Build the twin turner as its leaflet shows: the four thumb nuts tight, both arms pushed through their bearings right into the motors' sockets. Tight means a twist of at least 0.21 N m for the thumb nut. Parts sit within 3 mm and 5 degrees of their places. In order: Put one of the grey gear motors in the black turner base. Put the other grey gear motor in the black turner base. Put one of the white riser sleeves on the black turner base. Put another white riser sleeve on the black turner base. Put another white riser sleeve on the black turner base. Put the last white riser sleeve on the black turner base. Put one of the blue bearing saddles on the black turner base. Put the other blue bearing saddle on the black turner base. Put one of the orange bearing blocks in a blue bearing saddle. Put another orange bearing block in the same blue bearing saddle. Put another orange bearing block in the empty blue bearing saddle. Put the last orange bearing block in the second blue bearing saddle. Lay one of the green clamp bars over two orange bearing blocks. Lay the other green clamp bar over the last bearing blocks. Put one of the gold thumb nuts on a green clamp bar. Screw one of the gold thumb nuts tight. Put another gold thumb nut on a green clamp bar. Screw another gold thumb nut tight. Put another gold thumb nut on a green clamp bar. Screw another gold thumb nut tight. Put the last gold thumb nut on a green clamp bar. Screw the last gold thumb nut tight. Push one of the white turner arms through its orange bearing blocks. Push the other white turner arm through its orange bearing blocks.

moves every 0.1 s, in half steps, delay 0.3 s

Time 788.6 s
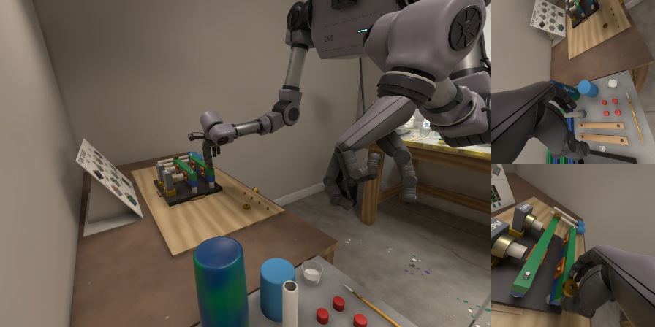C519 R456582490500600501472499596036t516521624i523573625m505572626r489540563l473539555e539532496 L546543328517592466587470461065t515493625i524414625m505413625r489460566l473463560e616526373

R502498499498422501500t500505500i500496500m500494499
R500498500498448501500t500508500i499493500m500491500
R499498498498474501500t500510500i499490500m500490500
Rt500504500m500501500
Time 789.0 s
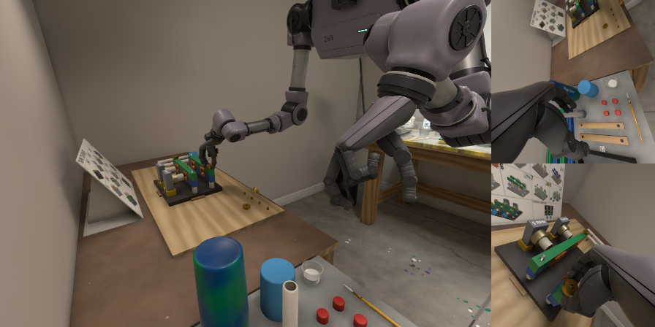C519 R456582490501600501420500561034t515522624i523572625m505571626r489540566l473538560e550534508 L546543328517593466587470461065t515493625i524414625m505413625r489460566l473463560e616526373

R502500499500500500500t501512496i500497498m500496497r500500499l500500499
Rt502523492i499493497m500491495r500500497l500500497
R500502500500502500500i499492497m500489496
R498500501500506500500t502522493i499489497m500488496r500500497l500500498
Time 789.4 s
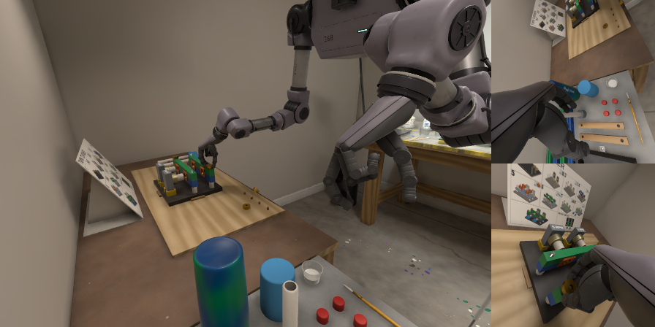C519 R456582490500600501408500540023t515527625i522565626m505564626r489540566l473538560e553533514 L546543328517593466587470461065t515493625i524414625m505413625r489460566l473463560e616526373

R498500501500526500500t502523492i499488497m500487495r500500497l500500498
R498500501500548500500t502522492i499490497m500488495l500500498
R500500500500560500500t503526491i499489497m500487495r500500497l500500498
R500500500500562500500t506529489i499487496m500486494l500500498
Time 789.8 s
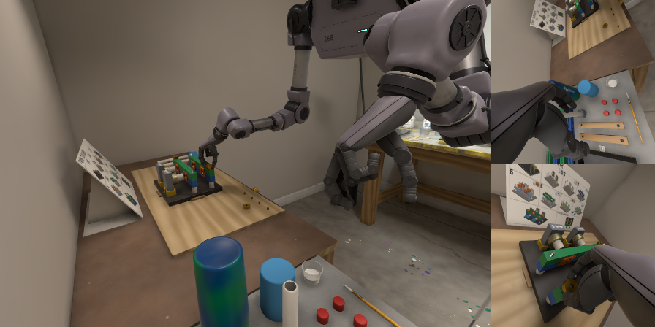C519 R456582490501600501409500542021t515529624i522566625m505565625r489540563l473538557e553533513 L546543328517592466587470461065t515493625i524414625m505413625r489460566l473463560e616526373

R497498499501564502500t507531487i499485495m500486494r500501497l500501498
R497498499503564501500l500501498
R497498499502562499500t511531487r500501498l500501498
R497498499500560500500t513530488r500501498
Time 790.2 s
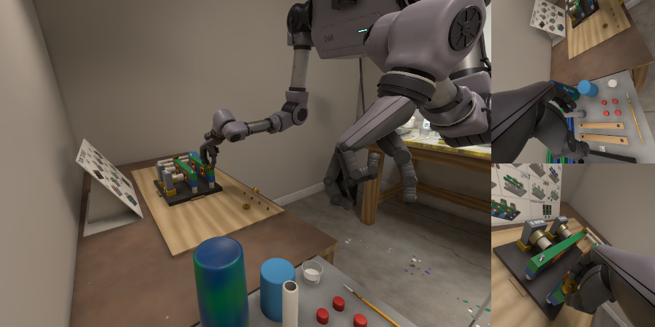C519 R456582490500600500432500573019t511530624i522565625m505563624r489540559l473538554e549534504 L546543328517592466587470461065t515493625i524414625m505413625r489460566l473463560e616526373

R497498499500554500500
R493496497500542500500t515529488i499484494m500492496r500501499l500501499
R489496498500526500500
hold
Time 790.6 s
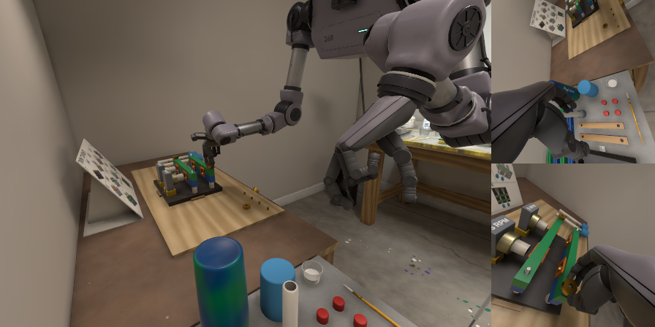C519 R457583491501600501470500595015t508532623i522565625m505559623r488542557l472539552e540532497 L547543328517592466587470461065t515493625i524414625m505413625r489460566l473463560e616526373

hold
Rt511521492i499487496m500496498
Rt504507499i500495499m500499500
Rt500499500i500501500m500501500
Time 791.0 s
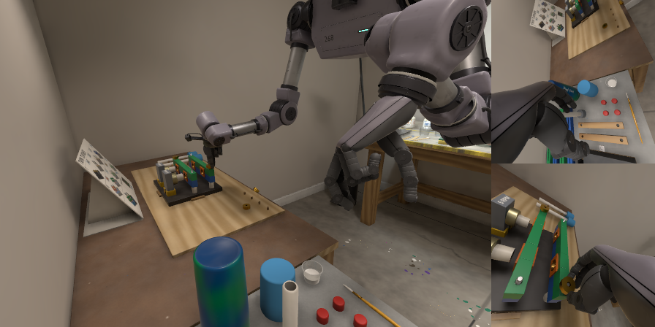C519 R458583490501600501489499599013t509533623i522565625m505557622r488543556l472540551e535531494 L547543328517592466587470461065t515493625i524414625m505413625r489460566l473463560e616526373

hold
Rt502500500i500501500
Rt503500500i500501500m500500499
Rt503498500i500503500m500502500
Rt505493500i501506500m500508500r500499503l500499502
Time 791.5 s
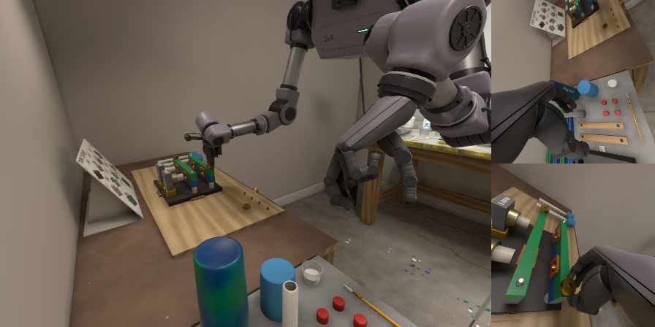C519 R457582490501600501490499599017t506531623i522567625m505560623r488543556l472540551e535531494 L547543328517592466587470461065t515493625i524414625m505413625r489460566l473463560e616526373

Rt507493500m500510501r500498506l501498505
Rt508494501m500510502r500497507l501498506
R500500500500494500500t504498501m500505502r500499506l500499505
R500500500500468500500t501500501i500499500m500501501r500500504l500500504
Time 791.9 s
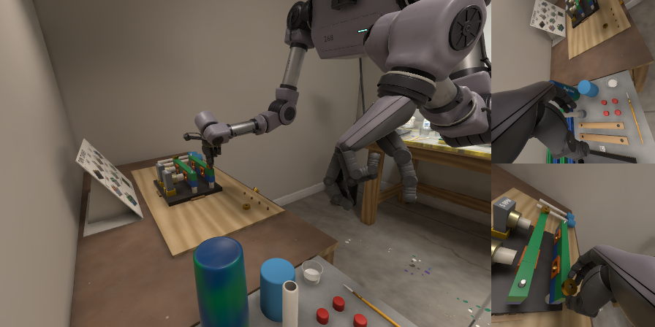C519 R456582490501600501490499599028t510525623i523571625m505566623r488542557l472539552e535531494 L546543328517592466587470461065t515493625i524414625m505413625r489460566l473463560e616526373

R500502500500440500500m500499500r500500503
R503502501500424500500
R503500501498424501500t500501500m500499500
R501498502498438501500t500505500i500497500m500495500
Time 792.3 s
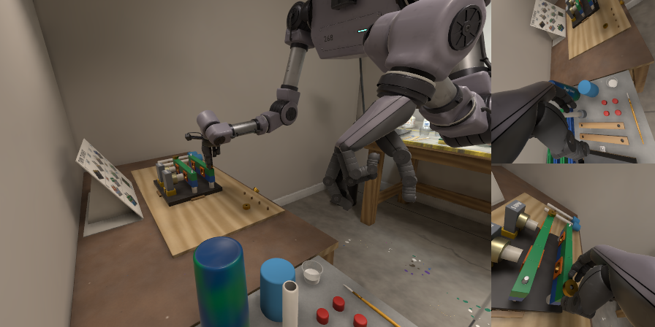C519 R456582490501600501475499597035t515522624i523572625m505572625r489540565l473538559e536531495 L546543328517592466587470461065t515493625i524414625m505413625r489460566l473463560e616526373

R501500502500454500500t500508500i499493500m500492500
R500500500500474500500t500510500i499491500m500490500
Rt500499500i499490500m500495500
Rt500501500i500501500m500499500
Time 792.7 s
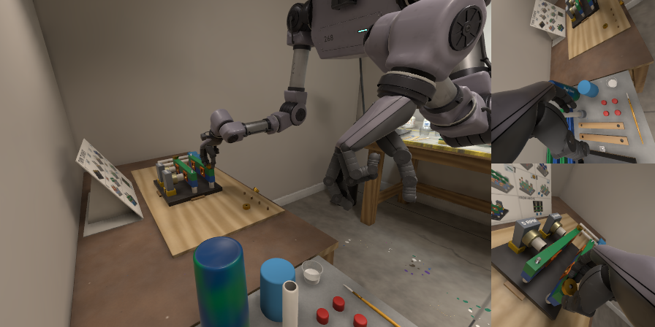C519 R456582490501600501436500577032t515523624i523571625m505570625r489540566l473538559e547534503 L546543328517593466587470461065t515493625i524414625m505413625r489460566l473463560e616526373

Rt501514496i500496498m500495497r500500499l500500499
R502502499500502500500t503527491i499491496m500491495r500500497l500500497
R500500500500506500500t503529489i499487496m500488495
R497500499500522500500m500488495r500500497l500500498
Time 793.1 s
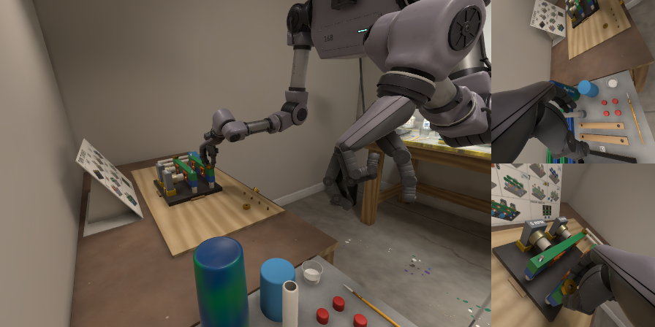C519 R456582490500600501427500569024t515525625i522565626m505564626r489540566l473538559e549534505 L546543328517592466587470461065t515493625i524414625m505413625r489460566l473463560e616526373

R497498499500540500500t504528490i499486496m500487495r500500497l500500498
R498498501500550500500t506531487i499485495m500486494l500500498
R500500500500552500500r500500497l500500498
R500500500500552500500t510532487m500485493l500501498
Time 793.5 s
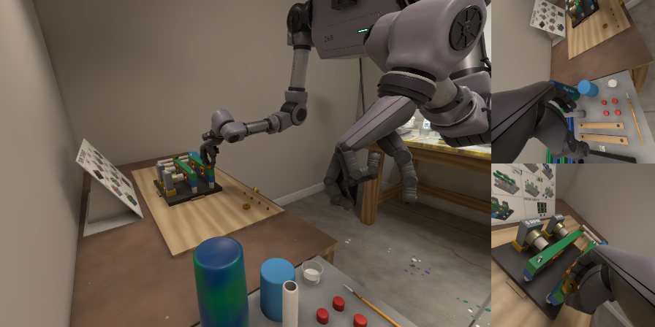C519 R456582490501600501435500576020t512529624i522565625m505563625r489540562l473538556e548534504 L546543328517592466587470461065t515493625i524414625m505413625r489460566l473463560e616526373

R501498502502552499500t512531487r500501497l500501498
R501498502502548499500
R500498500500540500500t515532487r500501498l500501498
R494498499501524502500i499484495m500490496r500501499
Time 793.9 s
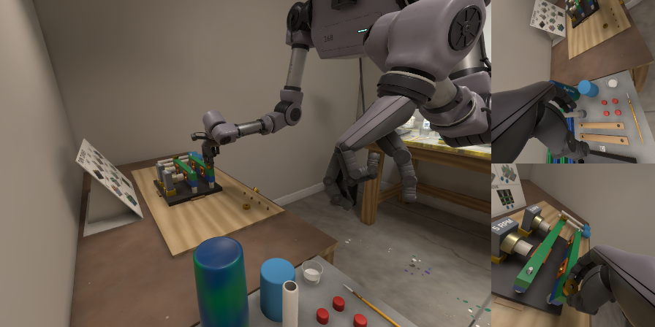C519 R456582490500600500467500594019t508529624i522564625m505564625r489540559l473539554e541533498 L546543328517592466587470461065t515493625i524414625m505413625r489460566l473463560e616526373

hold
hold
R490496500498500501500t514529488i498483494m500492497r500501499l500501499
hold
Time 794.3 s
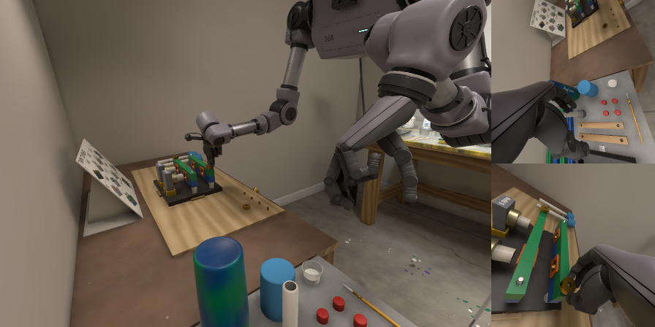C519 R457582490501600501490499599015t510531623i522565625m505558623r488541557l472540551e536531494 L547543328517592466587470461065t515493625i524414625m505413625r489460566l473463560e616526373

hold
Rt511523492i499487496m500495498
Rt504508498i500495499m500498499
Rt499500500i500501500m500501500
Rt500499500
Ri500501500m500501500
Rt502500500i500501500
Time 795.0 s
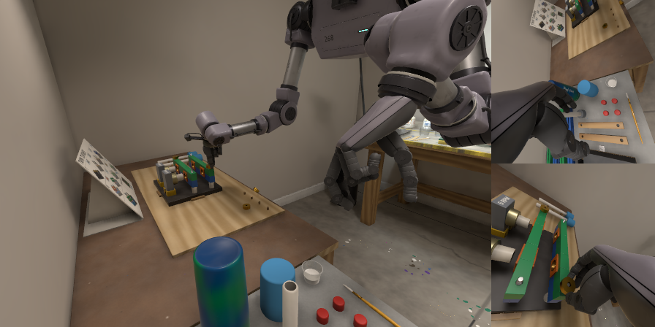C519 R457582490501600501490499599016t511531623i522566625m505558623r488542556l472541550e535531494 L547543328517592466587470461065t515493625i524414625m505413625r489460566l473463560e616526373

Rt502499500i500503500m500502500
Rt504494500i501506500m500508500r500499503l500499503
Rt506493500m500511500r500499505l501497505
Rt505495500i500503500m500510500r500499505l501497505
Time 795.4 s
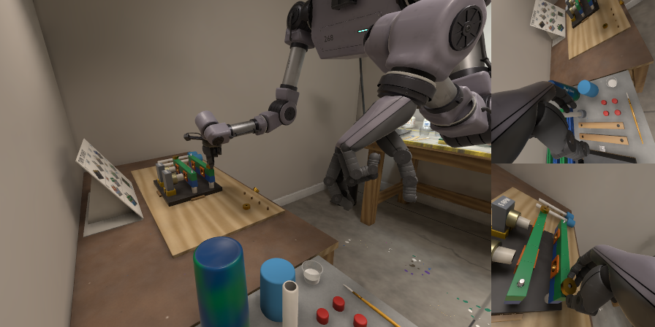C519 R457582490501600501490499600021t509528624i522567625m505561624r488542556l472541550e535531494 L546543328517592466587470461065t515493625i524414625m505413625r489460566l473463560e616526373

R500502500500494500500t502499501i500499500m500504501r500499506l500499505
R500502500500468500500m500499501r500499505l500500504
R500500500500440500500r500499504
R503500501500424500500t500501500
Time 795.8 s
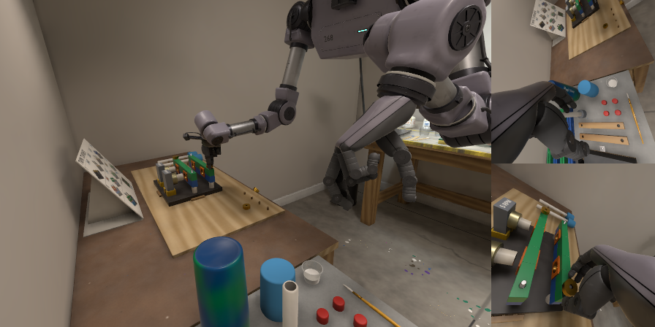C519 R456582490500600501490499599035t514522624i523573625m505570624r488541559l473538554e535531494 L546543328517592466587470461065t515493625i524414625m505413625r489460566l473463560e616526373

R501500502500424500500t500503500i500499500m500499500l500500501
R501500502500438500500t500506500i500495500m500496500
R500500500498454501500t500509500i499492500m500492500
R500500500498476501500t500510500i499490500m500490500
